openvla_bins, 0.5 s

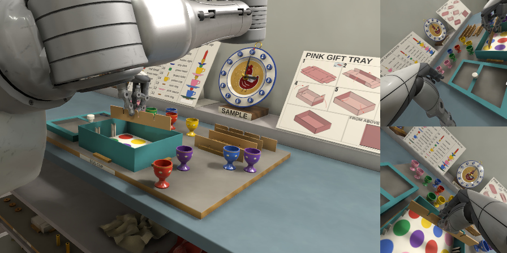R -160 -47 875, 3 95 32, 59 -27 76, 0, tips 17 43 134, 26 57 136, 7 58 135, -11 47 60. L -433 -184 1078, -7 96 29, -93 4 -37, 104, tips 9 10 133, 25 -112 135, 6 -113 135, -11 -113 131. Camera 349, 7 -95 -29

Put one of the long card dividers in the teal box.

128 135 132 126 142 130 0 128 128 128 128 128 128 128 128 128 128 128 128 128 128 128 128 128 128 255 128 128 128 128 128 128 128 128 128 128 128 128
